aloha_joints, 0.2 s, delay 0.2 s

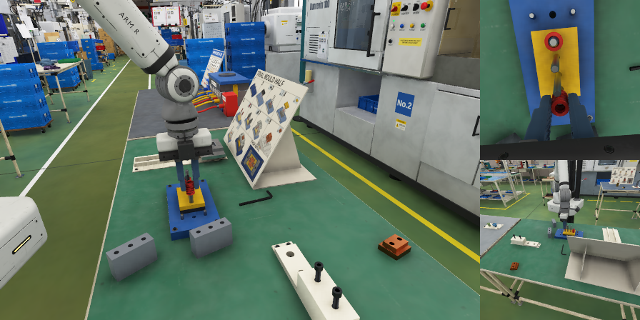R joints -35 30 114 0 36 -72, 457 276 88, 0 0 -100, 96 28 0, 19. Torso joints 512. Base. Camera 598 -315 405, -4 91 -40, 100 2 -4
[-0.608, 0.529, 1.983, 0.002, 0.628, -1.252, 0.17, 0.512, 0.000, 0.000, 0.000]

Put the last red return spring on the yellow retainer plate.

[-0.608, 0.551, 1.986, 0.002, 0.602, -1.252, 0.00, 0.512, 0.000, 0.000, 0.000]
